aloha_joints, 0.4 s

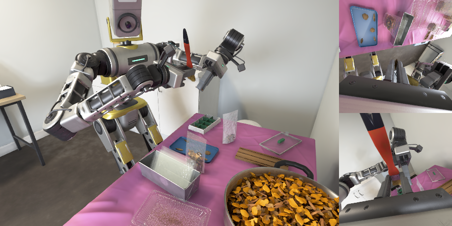R joints 53 45 -37 108 126 -51 -31, 437 -44 366, 6 100 -7, 96 -8 -25, 25. L joints 76 20 -49 79 104 -98 62, 458 7 296, -25 -61 -76, 10 -79 60, 8. Torso joints 352. Base. Camera 845 -591 520, -62 66 -42, 74 67 -4
[1.331, 0.343, -0.863, 1.386, 1.812, -1.715, 1.090, 0.07, 0.922, 0.777, -0.652, 1.891, 2.202, -0.890, -0.548, 0.23, 0.352, 0.000, 0.000, 0.000]

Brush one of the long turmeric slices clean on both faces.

[1.331, 0.343, -0.863, 1.386, 1.812, -1.716, 1.090, 0.07, 0.922, 0.771, -0.656, 1.889, 2.196, -0.887, -0.547, 0.14, 0.352, 0.000, 0.000, 0.000]
